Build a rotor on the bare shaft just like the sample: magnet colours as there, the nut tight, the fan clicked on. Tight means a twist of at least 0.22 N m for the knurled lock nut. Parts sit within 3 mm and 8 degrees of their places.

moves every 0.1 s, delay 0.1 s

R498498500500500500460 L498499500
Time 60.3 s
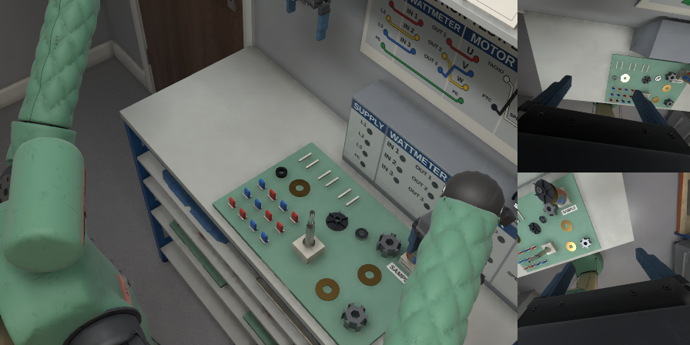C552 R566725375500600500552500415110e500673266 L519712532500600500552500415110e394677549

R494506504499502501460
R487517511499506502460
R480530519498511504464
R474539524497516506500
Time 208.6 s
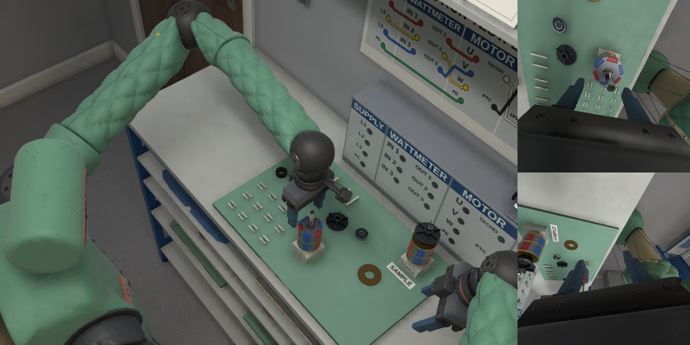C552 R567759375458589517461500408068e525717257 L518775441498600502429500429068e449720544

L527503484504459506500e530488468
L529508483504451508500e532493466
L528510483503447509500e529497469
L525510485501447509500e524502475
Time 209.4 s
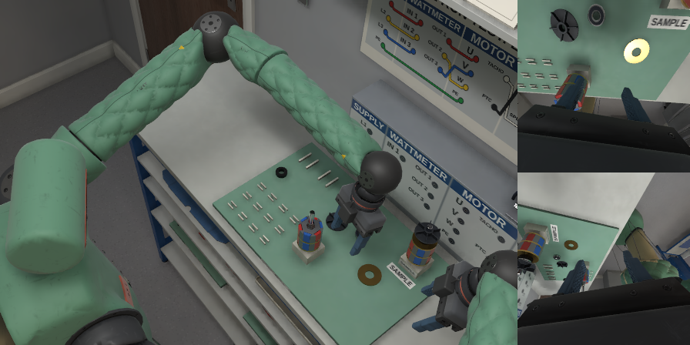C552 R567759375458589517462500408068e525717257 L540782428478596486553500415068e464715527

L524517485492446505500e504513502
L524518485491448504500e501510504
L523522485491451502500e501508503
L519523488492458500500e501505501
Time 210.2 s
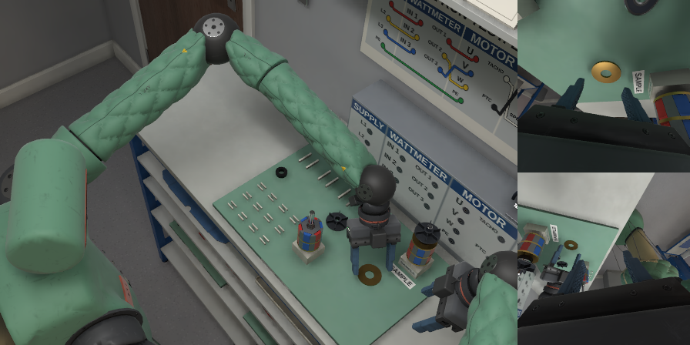C552 R567759375458589517461500408068e525717257 L555799418505589455599501513068e464718528

L498498501499500499500
hold
hold
L499506500
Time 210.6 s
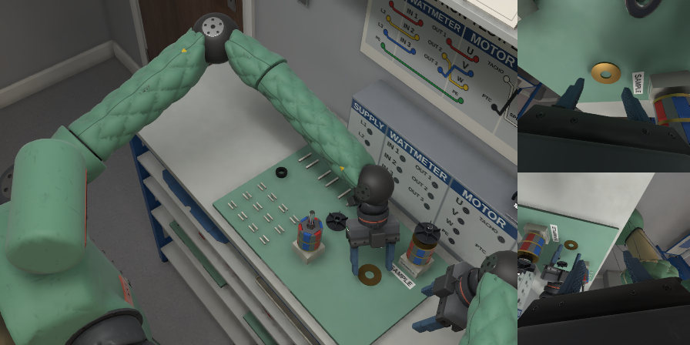C552 R567759375458589517461500408068e525717257 L555799418506589455599500513068e463718529

L499513499
L499513500
L498508501
L498505501
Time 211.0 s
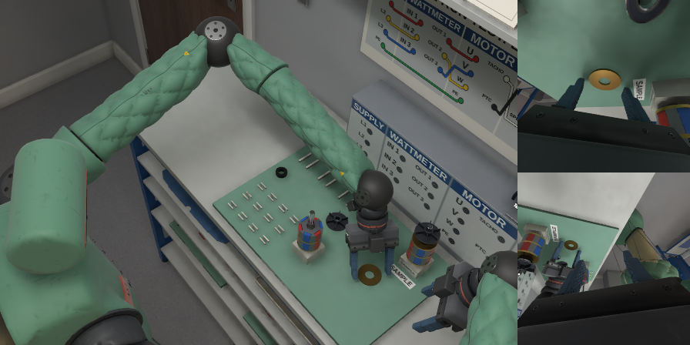C552 R567760375458589517461500408068e525717257 L555804418506589455599500513068e464721529

L498503500
hold
hold
L499499500500500500460
L499499500500500500460
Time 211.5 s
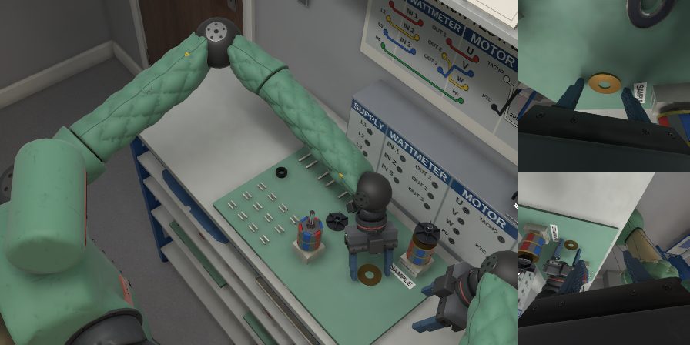C552 R567759375458589517461500408068e525717257 L555805418506589455599500513068e464722529

L499499500500500500460
L499499500500500500460
L498499500500500500490
L498499500500500500490
L498497500500500500490
L498486500
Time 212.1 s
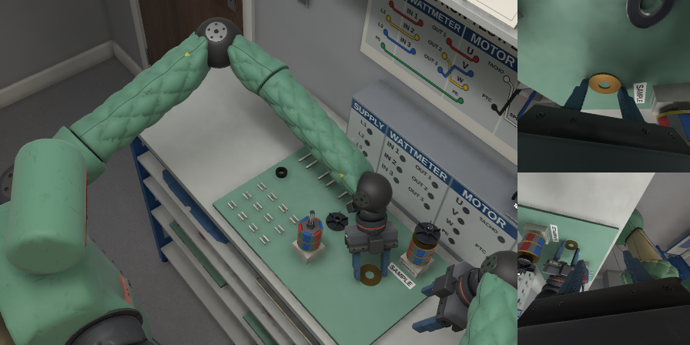C552 R567759375458589517461500408068e525717257 L555805418506589455599500513053e464721529

L497472501
L490454505500499499500e490480502
L481441508e481472507
L471435513500498500500e472469513
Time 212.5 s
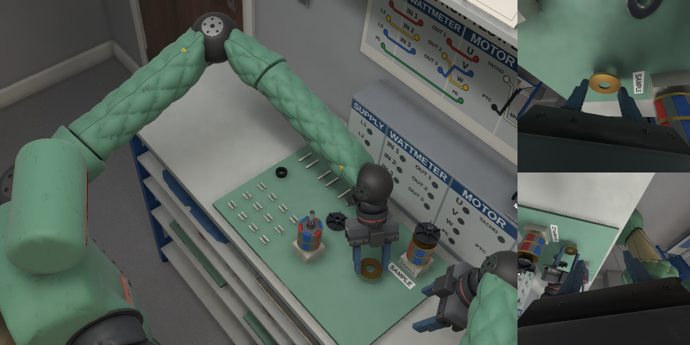C552 R567760375458589517462500408068e525717257 L553792419507589455599500514053e458712531

L463440517500498501500e468474517
L458445520500498500500e463478521
L454452521500498501500e460480522
L451461522500498501500e458485523
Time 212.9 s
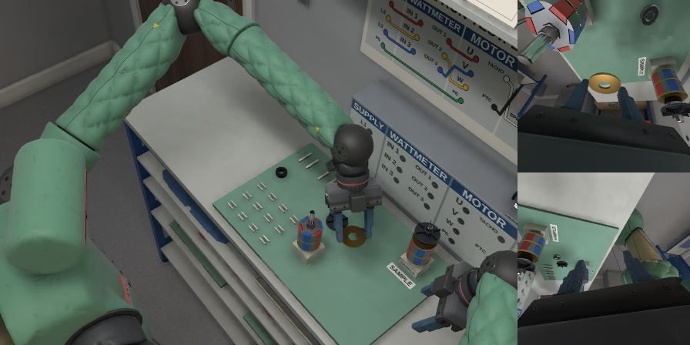C552 R567759375458589517461500408068e525717257 L540770425508589455599499517053e445702538

L452471522500498501500e460490522
L465489516
L479502510
L491508504
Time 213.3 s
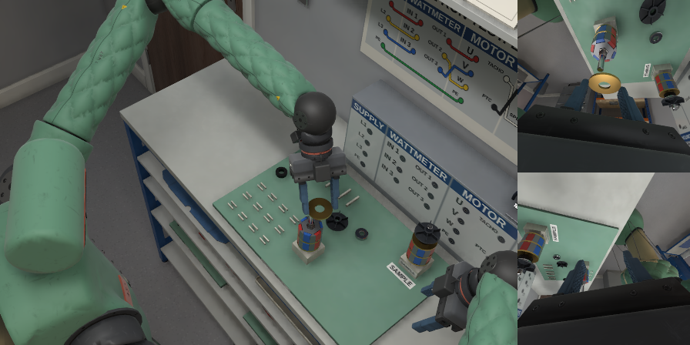C552 R567759375458589517461500408068e525717257 L522759434509589455598499520053e428696547

L497505502
L498503500
L498501500
L498500501
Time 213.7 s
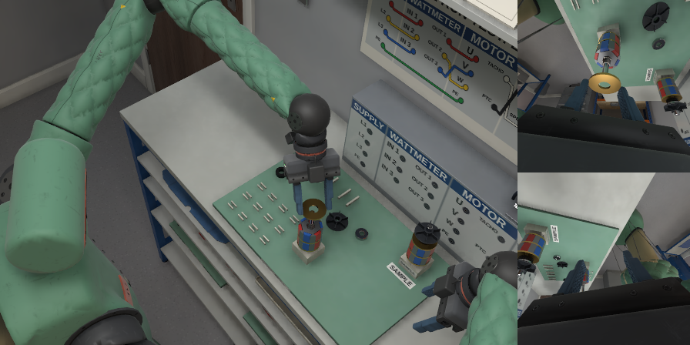C552 R567760375458589517461500408068e525717257 L520762435508589455598500519053e427697549

hold
hold
L499499500
hold
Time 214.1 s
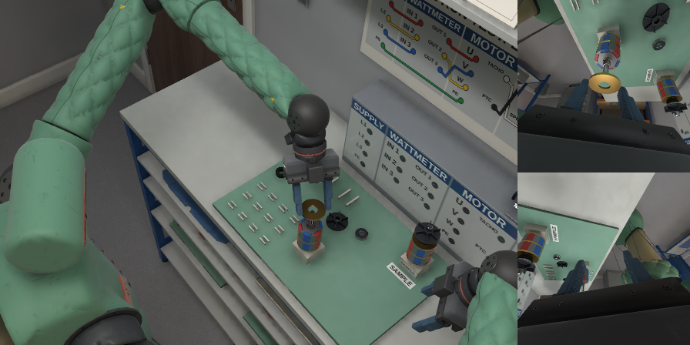C552 R567759375458589517462500408068e525717257 L520762435509589455598500519053e427697549

hold
L498515500
L497530500e511513501
L498531501
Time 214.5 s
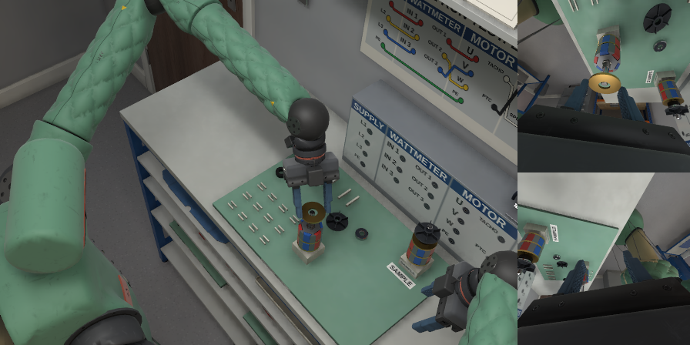C552 R567759375458589517461500408068e525717257 L520767435508589456598500519053e427698549

L498520501
L498513500
L498508500
L499504500
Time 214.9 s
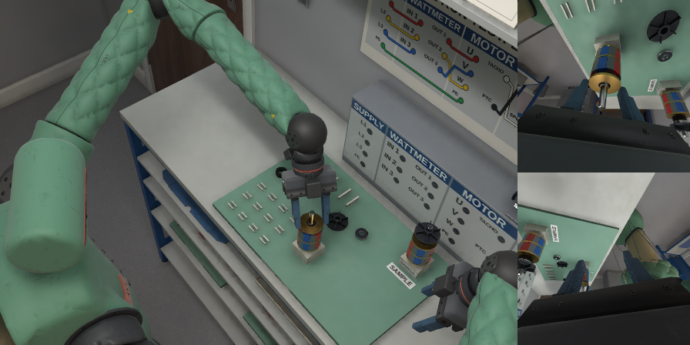C552 R567759375458589517461500408068e525717257 L520776435509589455598500519053e429702550

L499502500
L499502500
L498502501
hold
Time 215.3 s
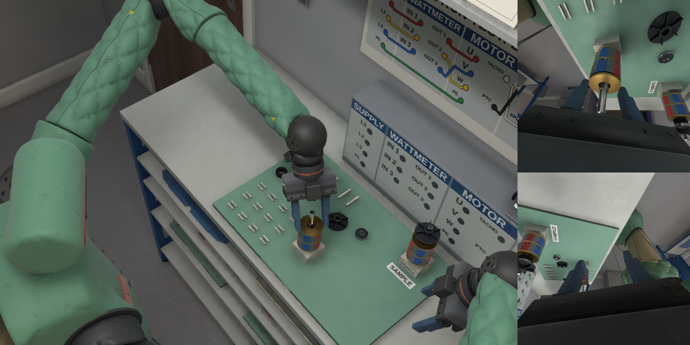C552 R567759375458589517461500408068e525717257 L520778435509589455598500519053e430703550

hold
hold
L499499500500499500515
hold
L498499500500500500500
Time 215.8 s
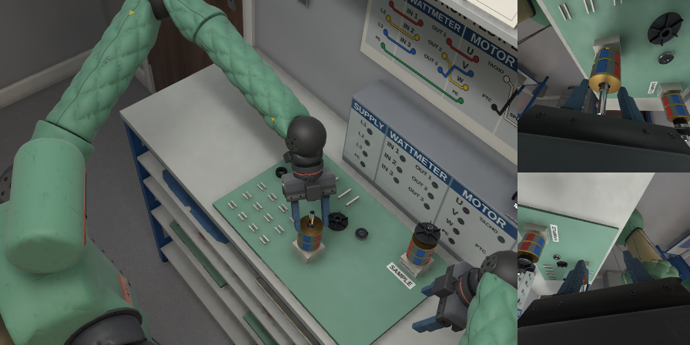C552 R567759375458589517461500408068e525717257 L520778435509589455598500520054e430703550

hold
L499497501
L498491505500499500500
L496484510501497500500
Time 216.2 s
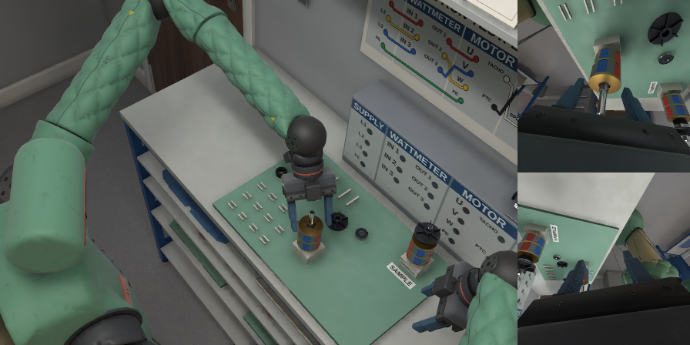C552 R567759375458589517461500408068e525717257 L520777436509589455598500520068e429703550

L493484520502490501500e483486502
L491488529504482501500
L488497541507471503500
L486504550509462505500e466461491
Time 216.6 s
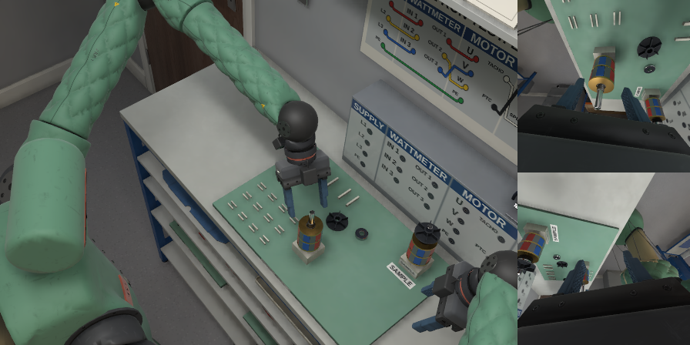C552 R567759375458589517461500408068e525717257 L517773448517592464589501545068e417692551

L486509552509457507500e472457483
L487513552509453509500e482458477
L487517551508451511500e493464474
L487520551506450512500e500489491
